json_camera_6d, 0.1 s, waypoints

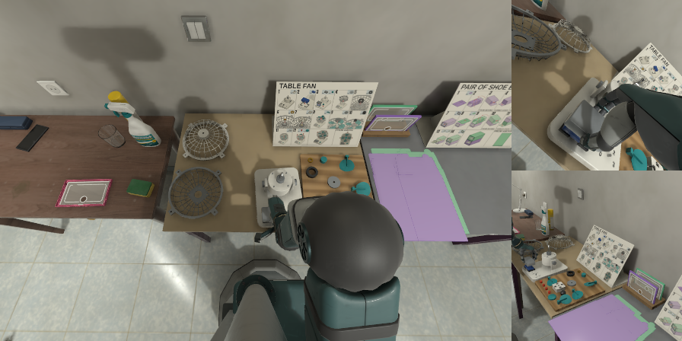R 65 164 794, -2 43 90, -6 -90 42, 47, tips 15 15 124, 22 77 125, 4 77 125. Base. Head 90 65. Camera 884, 0 -42 -91
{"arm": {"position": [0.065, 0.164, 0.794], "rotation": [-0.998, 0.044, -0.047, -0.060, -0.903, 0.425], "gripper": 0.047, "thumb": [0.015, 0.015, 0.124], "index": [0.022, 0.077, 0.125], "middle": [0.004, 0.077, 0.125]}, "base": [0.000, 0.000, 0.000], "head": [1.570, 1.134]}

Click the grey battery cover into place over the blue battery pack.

{"arm": {"position": [0.067, 0.169, 0.805], "rotation": [-0.998, 0.035, -0.044, -0.050, -0.905, 0.422], "gripper": 0.033, "thumb": [0.018, 0.048, 0.116], "index": [0.020, 0.056, 0.121], "middle": [0.004, 0.066, 0.123]}, "base": [-0.001, 0.000, 0.000], "head": [1.565, 1.134]}
